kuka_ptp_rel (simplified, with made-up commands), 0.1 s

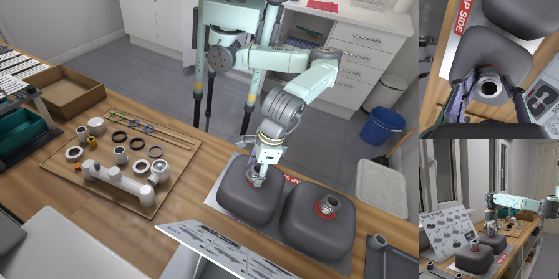R joints -82 102 82 105 77 94 50, 650 224 115, 0 0 -100, 96 26 0, 56. Torso joints 610. Base. Camera 1087 167 659, -68 -15 -72, -29 95 7

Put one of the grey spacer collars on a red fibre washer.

PTP_REL {A1 -0.02, A2 -0.18, A3 0.26, A4 0.13, A5 0.23, A6 -0.22, A7 -0.04}
GRIP(50.6)
